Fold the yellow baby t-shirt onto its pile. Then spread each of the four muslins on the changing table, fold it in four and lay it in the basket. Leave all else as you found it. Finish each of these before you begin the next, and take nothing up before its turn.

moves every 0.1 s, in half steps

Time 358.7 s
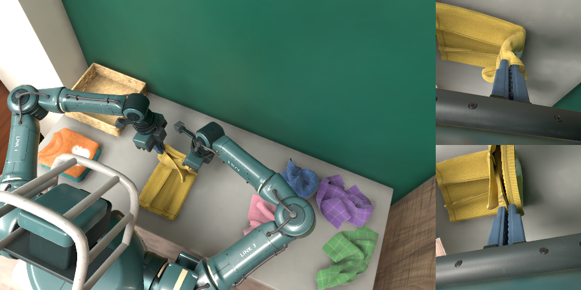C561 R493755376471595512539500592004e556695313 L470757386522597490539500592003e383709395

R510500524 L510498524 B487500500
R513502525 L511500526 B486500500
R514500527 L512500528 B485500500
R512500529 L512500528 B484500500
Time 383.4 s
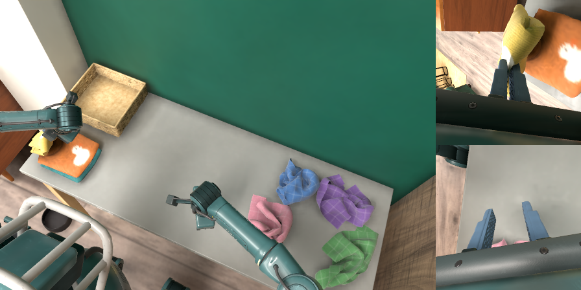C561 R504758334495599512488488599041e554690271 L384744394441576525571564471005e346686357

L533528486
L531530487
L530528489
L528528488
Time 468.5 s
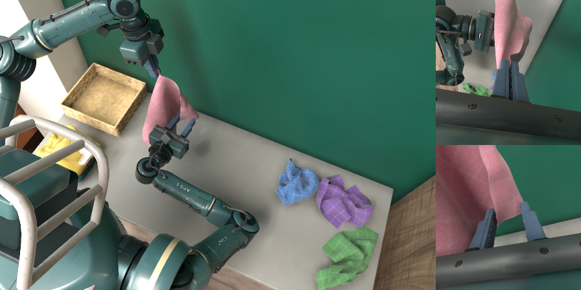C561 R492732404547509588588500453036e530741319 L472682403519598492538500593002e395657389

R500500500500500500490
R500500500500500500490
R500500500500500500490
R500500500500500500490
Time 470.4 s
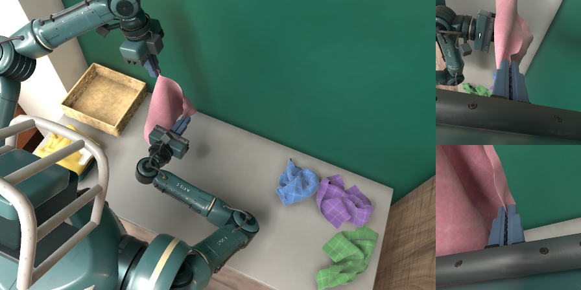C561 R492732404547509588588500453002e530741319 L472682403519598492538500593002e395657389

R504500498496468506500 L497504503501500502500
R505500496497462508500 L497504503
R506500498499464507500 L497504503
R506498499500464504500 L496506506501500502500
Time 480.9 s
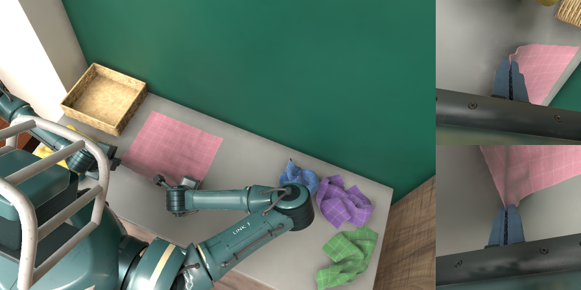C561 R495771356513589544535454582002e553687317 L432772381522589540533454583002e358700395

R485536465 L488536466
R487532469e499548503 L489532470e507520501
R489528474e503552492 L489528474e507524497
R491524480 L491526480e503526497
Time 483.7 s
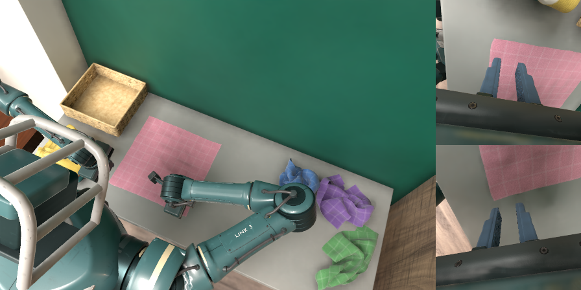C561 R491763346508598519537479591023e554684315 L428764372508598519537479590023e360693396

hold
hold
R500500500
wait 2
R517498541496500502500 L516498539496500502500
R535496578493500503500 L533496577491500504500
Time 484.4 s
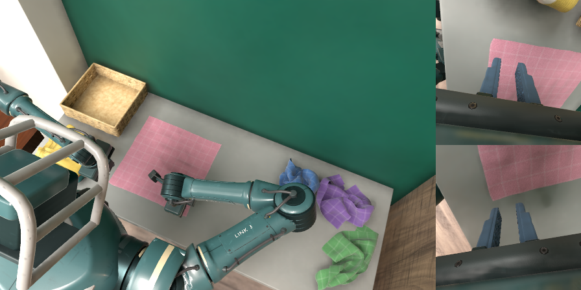C561 R492762349508598518537480591023e554683315 L429764375507598518537480591023e360693396

R541496591491500504500e495488504 L539494592491500504500
R539498588491500504500 L538494588491500504500
R538498584493500503500 L535496583493500503500
R537498582493500503500 L535498583493500503500
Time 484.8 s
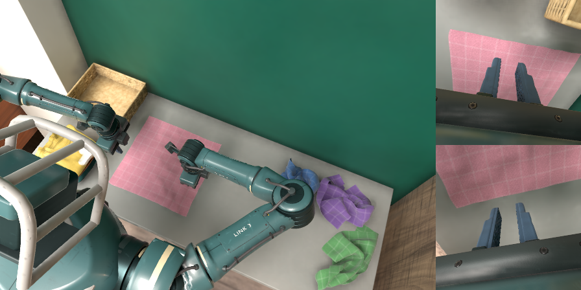C561 R501762369505599511537488592023e553682317 L438763394504599511538488592023e363691397

R535500577493500503500 L533500577493500503500
R531500574494500502500 L531498574494500502500e535498507
R530500570494500502500 L530498570496500502500e537500506
R529502568496500502500 L530500570496500502500e539504505
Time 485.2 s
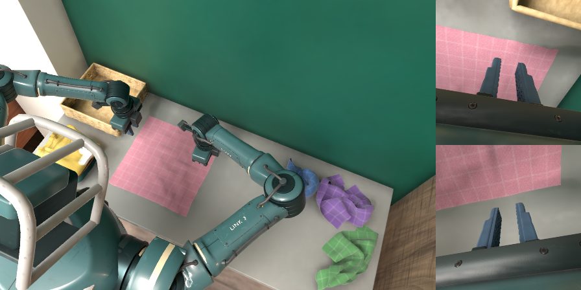C561 R508761385502600506538494592023e549684324 L444763411502600506538493592023e371692399

R528510566496500502500 L528510566494500502500e544508505
R527520563496500500500 L527520563496500502500
R524534557496500500500 L525534559496500502500
R522548556496500502500 L522548558496500502500
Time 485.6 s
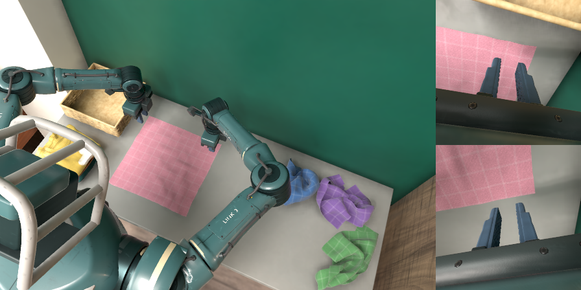C561 R513766398501600502538498593023e542689332 L450767425500600502538498592023e381695399

R522558552 L523558553
R520560546498500501500 L520560548498498501500
R512538528 L513540529
R504514509
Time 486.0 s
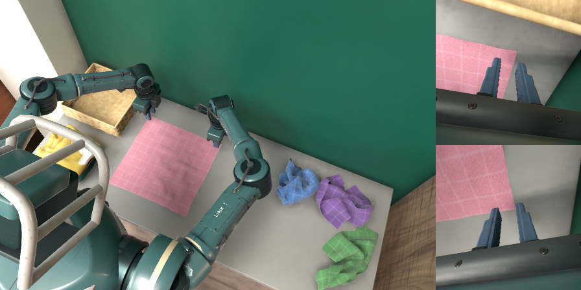C561 R517777408499600499538501593023e534699339 L454778434499600499538501593023e392703398

L500500500
hold
R500502500 L500502500
R500508500 L498508501
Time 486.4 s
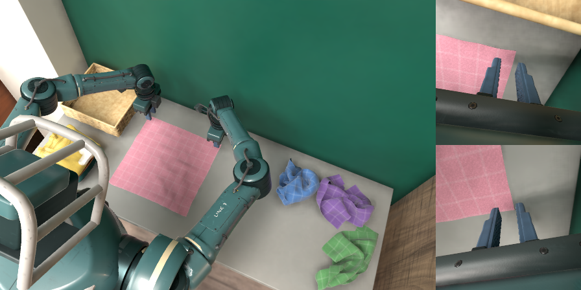C561 R517777408500600500538500593023e534699339 L454778434500600500538500593023e392703398

R498514501 L497516499
R498518501 L497520499
R498518501 L497520499
R499518498 L497520497
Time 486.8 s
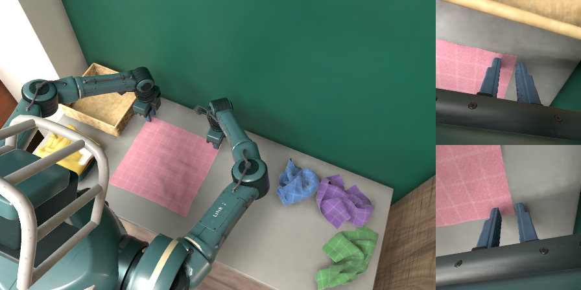C561 R517781408500600500538500593023e533701339 L453782434499600500538500593023e392705398

R499518498 L497520497
R500512500
L500504500
R498504501 L500504500500500500497
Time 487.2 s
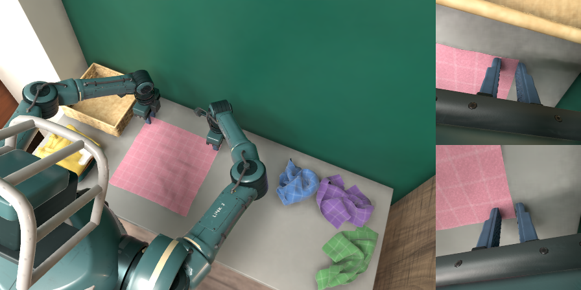C561 R517783408500600500538500593023e533702339 L453784434500600500538500593023e392706397

hold
hold
hold
hold
R498504496500500500490 L499504498500500500490
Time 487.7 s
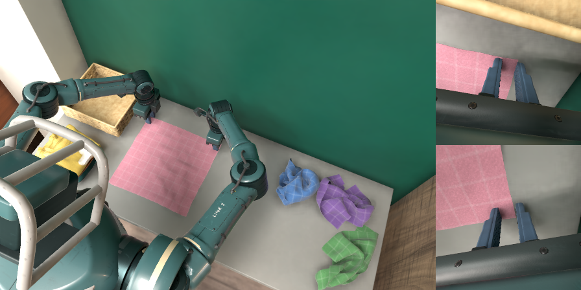C561 R517783408500600500538500593023e533702339 L453784434500600500538500593016e392706397

R498504494500500500485 L498504494500500500490
R497504493 L498504494500500500496
R498504494500500500494 L498504494500500500495
R498504494 L496504495
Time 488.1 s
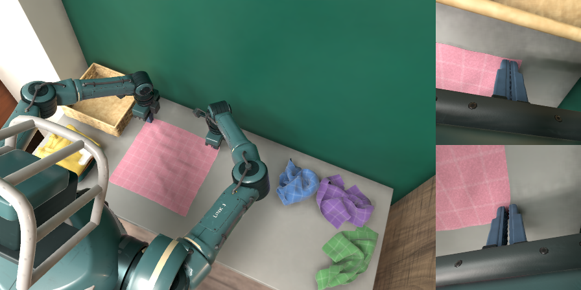C561 R516782407500600501538500593005e534701339 L452784432500600500538500593000e391706397

R499506494 L496504495e496494502
hold
hold
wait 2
R498506496
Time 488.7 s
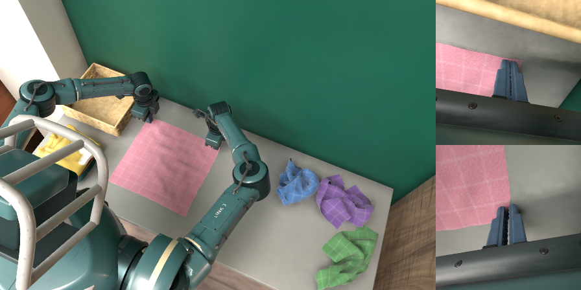C561 R516782406500600501538499593005e534701338 L452784432500600500537500593000e390705398

hold
hold
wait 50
R501498497498500501503 L499496498500502500508
R501490497498500501509 L499488498500502500514
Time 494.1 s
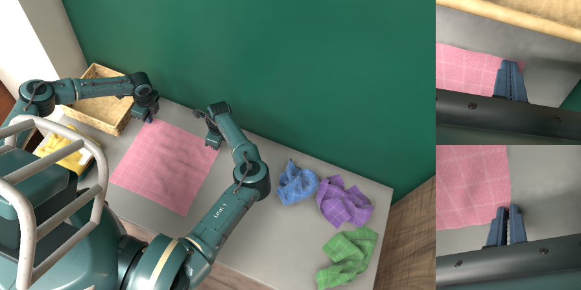C561 R516782406500600500538500593010e534701338 L452784432500600500538500592000e390705398

R500488500 L501486502500500500500
R498488501500500500510 L501488502500500500524
L499494498
R499498498500500500513 L498498496500500500529
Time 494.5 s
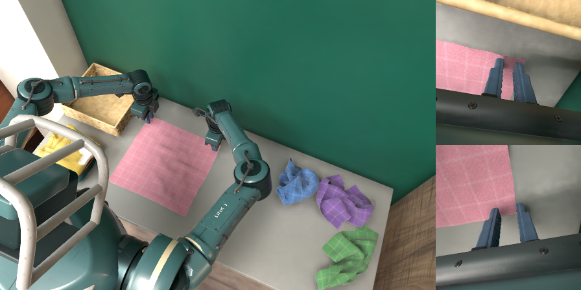C561 R516780406500600500538500593028e535700338 L452782432500600500538500592020e389704398

R500500496 L498500496
R499500494 L498500496
hold
hold
hold
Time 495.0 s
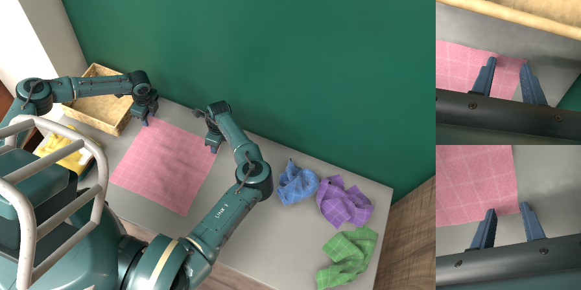C561 R516780405500600500538500593036e535699337 L452782431500600500538500592036e389704398

R500506500 L500508500
R498512501 L500514500
R498514501 L500516500
R500514500 L500514500
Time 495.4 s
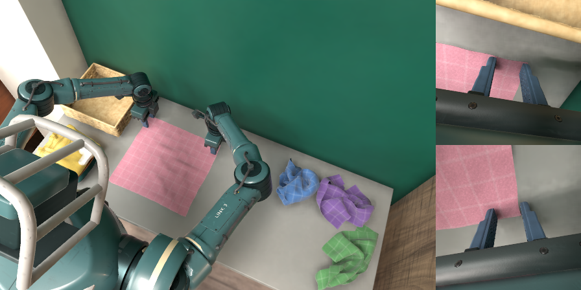C561 R515782405500600500538500593036e535700338 L452784431500600500538500592036e389705398

hold
L501506497
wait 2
R498504496500500500490 L498506496498500501490
R498504494500500500490 L498506494500500500490
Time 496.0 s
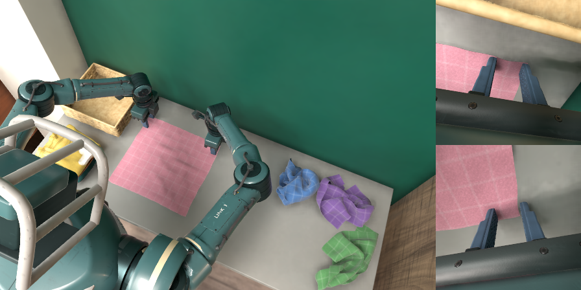C561 R515783405500600500538500593030e535701338 L452784431499600500538500592031e389705398

R499504494500500500490 L498506494500500500490
R499504494500500500490 L497506493500500500490
R499504494500500500490 L497504493500500500490
R498504494 L498504494500500500492
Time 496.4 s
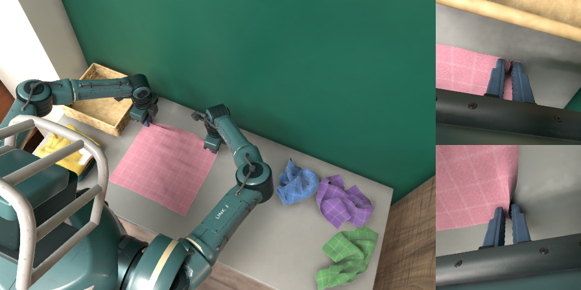C561 R515783403500600500538500593010e536700337 L451784429500600500538500592011e388705398

R498504496500500500497 L498504494
R498504494 L498504496500500500497
L498504496
R498504496 L498504496500500500504
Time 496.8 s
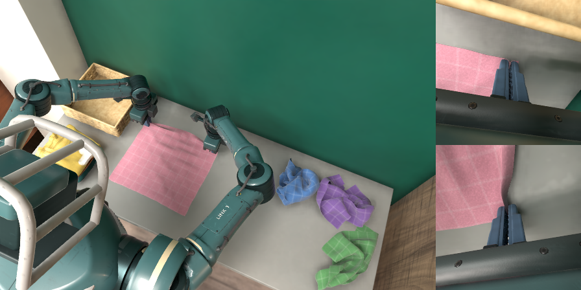C561 R514783403500600500538500593004e537700336 L451784429500600500538500592002e387705398

hold
hold
R501504497500502500495 L499504498498500501495
hold
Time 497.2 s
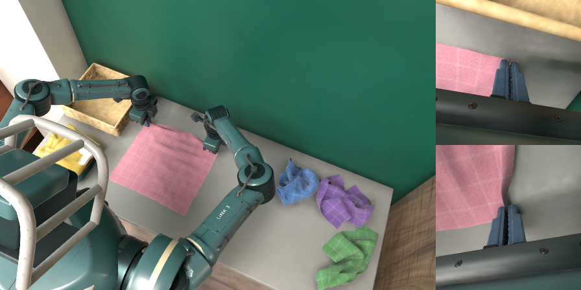C561 R514783402500600500538500592003e537700336 L451784428500600500538500592002e387705398

R499504498 L498504496
R499504498
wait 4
R499504498
hold
hold
hold
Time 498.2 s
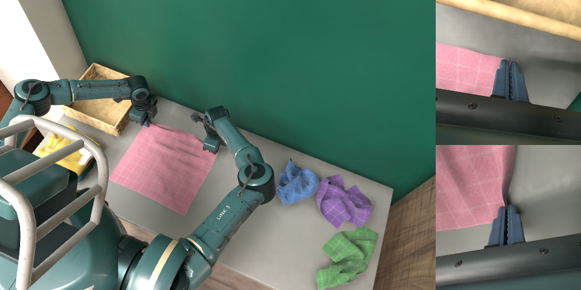C561 R514783402500600500538500592002e537700336 L451784428500600500538500592002e387705398

R498492494502498499500 L496492495502500499500
R496478491 L494478492504500498500
R495468489504500498500e515470489 L493468490506500498500
R494468485506500498500 L494468485504500498500e480474504
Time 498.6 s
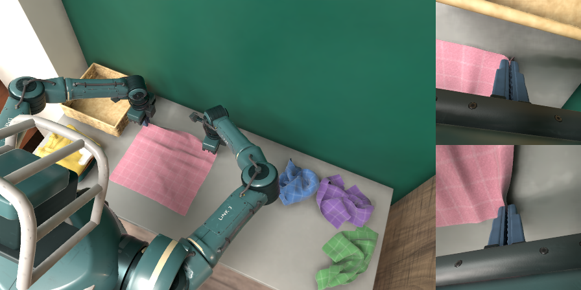C561 R513779400501600502538498593002e539696335 L450780426501600503538497592002e383703399

R492470482507500497500 L493470483506500498500
R491470478507500497500 L491468480507500497500
R488468472507502497500 L489468474507500497500
R484464468509500496500 L487464469509500496500
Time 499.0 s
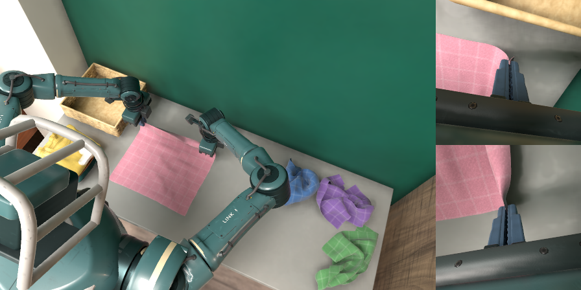C561 R511772396503600508538491592002e544690330 L448773422503600508538491592002e377697399

R482462462511500495500 L484462461511500495500
R479462455511500495500 L479462457511500495500
R477462451511500495500 L478464453511500495500
R476466447513500495500 L479468450513500495500e465474493
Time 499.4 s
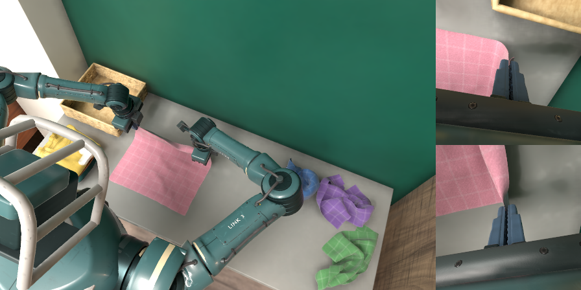C561 R507763386507598517537482591002e549684323 L444765413507598517538482591002e368693398

R476476447514500496500 L479476450513500495500
R478486448513500495500 L480486452513500495500
R480498452515500494500e507492486 L479498455516500496500
R478508453515500494500e507498491 L479510457516500496500
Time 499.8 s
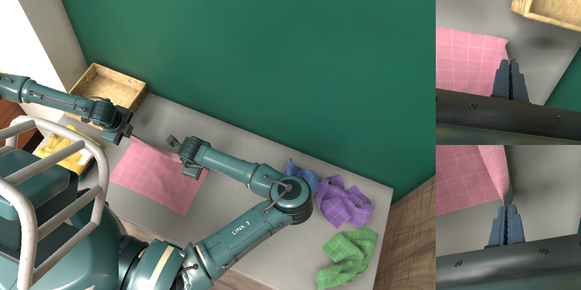C561 R502760375511595528536470588002e552681318 L440762402511595528537470588002e362690397

R478520453515500494500e504510498 L481520456515500494500
R478528453515500494500 L483528455515500494500
R479532455515500494500 L482534458515500494500
R479536455515500494500 L480540458515500494500
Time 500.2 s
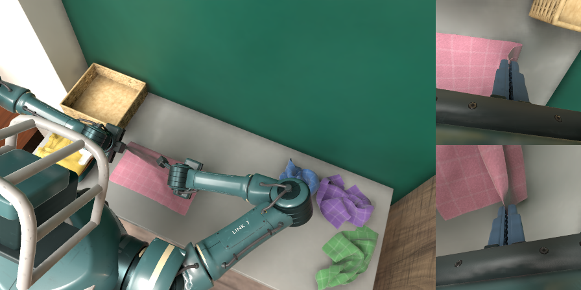C561 R497765365516591538535459584002e552685319 L436767393515591538535459584002e360695396

R479536457515500494500 L483538459515500494500
R482534462513500495500 L484536463513500495500
R485534465511500495500 L486534467511500495500
R487534469509500496500 L488532471511500495500
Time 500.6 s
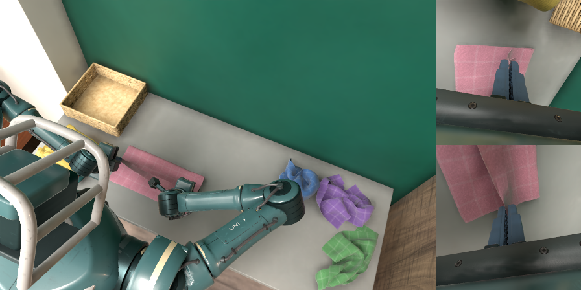C561 R493773356520586547533449580002e550695322 L432775385519586547533449580002e361703396

R486532471510500498500e487538516 L490530472509500496500
R487528475508500499500 L490530476507500497500
R494518485506500498500 L495520487
hold
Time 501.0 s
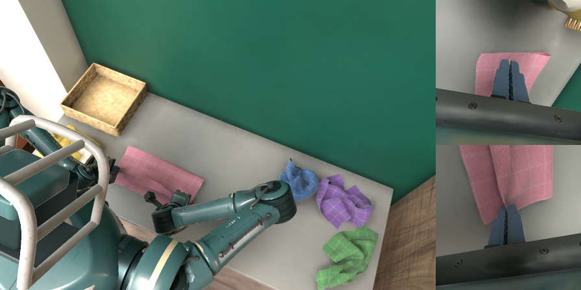C561 R491779351521583552532444576002e548702325 L430781380521583552532444577002e363710395

L500500500
hold
hold
hold
R500500500496500502510 L500500500498500501510
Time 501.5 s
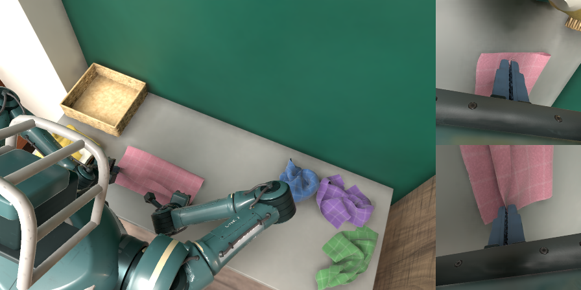C561 R491779351521583552532444576002e547702325 L430781380521583552532444577002e363710395

R499502498493500503511 L499502498494500502511
R499502498491500504500 L499502498491500504500
R498500496491500504500 L498500496491500504500
R496500491491500504500 L496500491491500504500
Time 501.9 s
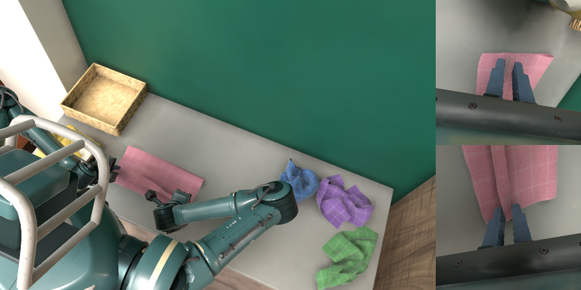C561 R491779351519586547533449580013e548700324 L430781379519586547533449580013e362709395

R494500485489500505500 L494500485489500505500
R491500480487500505500 L491500480487500505500e501490502
R491500473486500504500 L489500474487500505500e501492502
R490500472486500504500 L487500471487500505500e500496500
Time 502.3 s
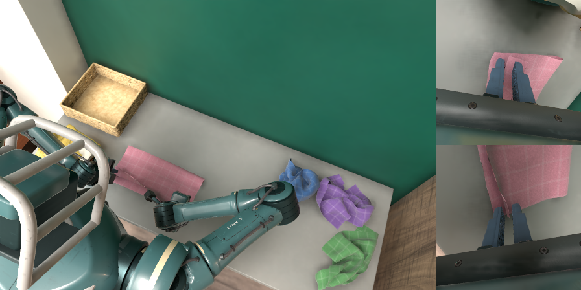C561 R489779346516591539535458584013e549699324 L428781375516591539535458584013e362707395

R488500472487500505503 L489500474487500505503
R491500478487500505500 L491502480485500506500
R495498487487500505505 L495498487485500506505
R498484494487500505500 L498484494487500505500
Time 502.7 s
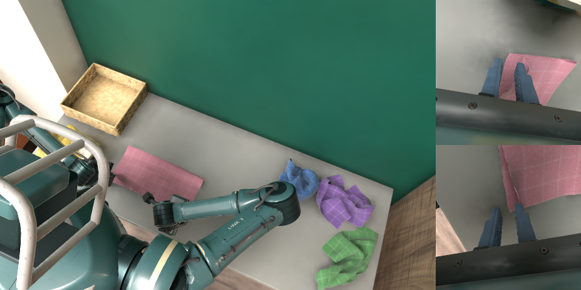C561 R487779342512595530536468588022e550698323 L426781370512595529536469588021e361706395

R500466500487500505509 L499466498487500505509
R501446502487500505500 L500446500487500505500
R502436504487500505500 L501436502489500505500
R501456502e506458489 L499456503493500503500
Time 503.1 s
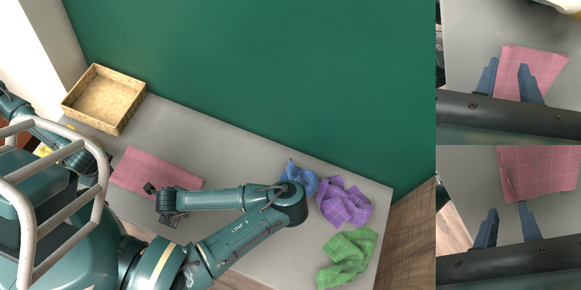C561 R487769342508598521537478590031e552689319 L426770370508598520537478590030e359698396

R500484500
L500500500
hold
hold
hold
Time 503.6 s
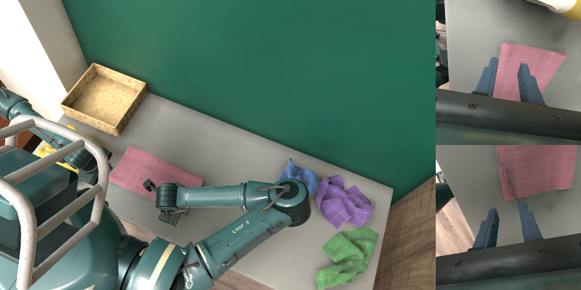C561 R487767342508598520537479590031e552686319 L426768370508598519537479591030e359697396

R501500502
hold
R501500502
hold
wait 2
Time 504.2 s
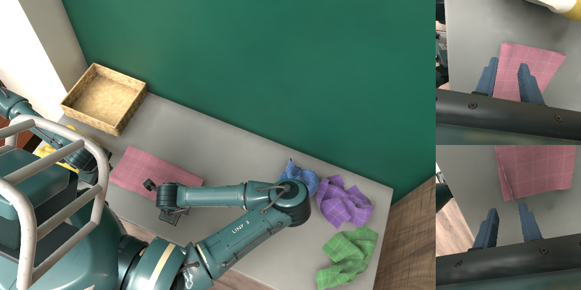C561 R487767342508598520537479590031e552686319 L426768370508598519537479591030e359697396

R503500501497488499500 L523492512497512503500
R503500503494476496503 L546486526495524509503
R504500505496470495500 L554484529495530509500e547472513
R502500506496470495500 L553486528494530507500
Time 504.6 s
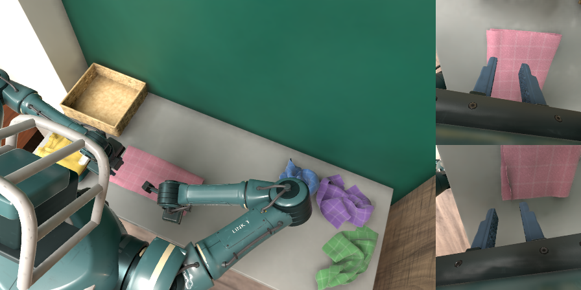C561 R488767343507598518520481596034e552685319 L435766376506599515553485583033e365693398

R502500506496472495500 L550488525494528507500
R502500506496472495500 L551490524494528507500
R502500506497470497500 L552492521493530505500
R502500506497470497503 L552492519493530505500
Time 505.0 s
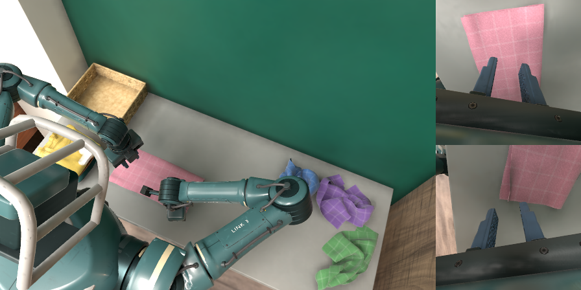C561 R489767344506598517498483599034e552683319 L446764381503600508571492570033e375691399

R504500505496472495500 L549494514493528505503
R502500504496472495500 L549496512495530504500
R502500504497472497500 L547498508495530504500
R502500506497470497500e494482502 L546498506494530502500
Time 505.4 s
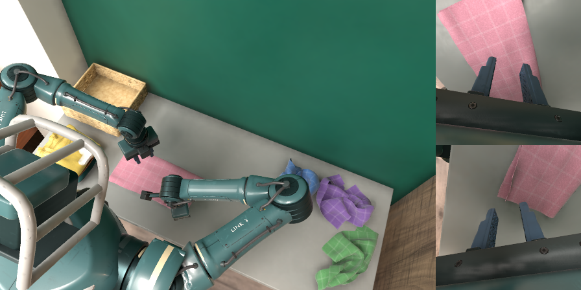C561 R489767345506599515476487596036e551681319 L457763383501600504585497553036e385691399

R502500506497470497500 L546498502494528502500
R502498506497470497500 L544500496494530502500
R502500504498472496500 L543502493494530502500
R502502504498472494500 L543502493494530502500
